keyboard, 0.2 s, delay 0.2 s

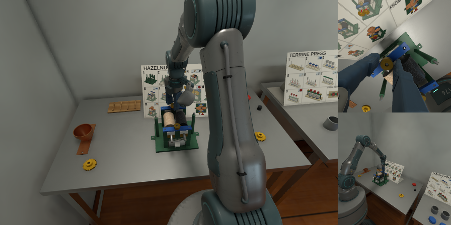R 21 559 659, 0 100 0, 62 0 -78, 38. Base. Camera 713, -1 67 74, 100 2 0

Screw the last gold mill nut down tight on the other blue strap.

> w1 q6
